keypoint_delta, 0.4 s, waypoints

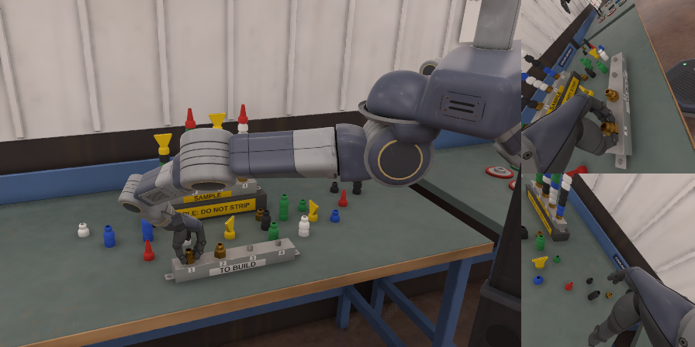R 400 448 1371, 0 100 0, -74 0 67, 96, tips 15 -12 123, 24 105 124, 6 106 125, -10 40 66, -21 39 60. L -161 648 970, 1 100 1, -69 2 -73, 20, tips 16 -29 124, 24 -63 125, 6 -65 125, -10 -43 56, -22 -42 51. Base. Camera 1555, 1 40 92, 100 -2 0

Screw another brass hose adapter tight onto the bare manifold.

R500500501t500500500i500500500m500500500r500500500l500500500 L498500503497500497501500505t500502500i500498500m500499500r500500500l500500500 B500500500
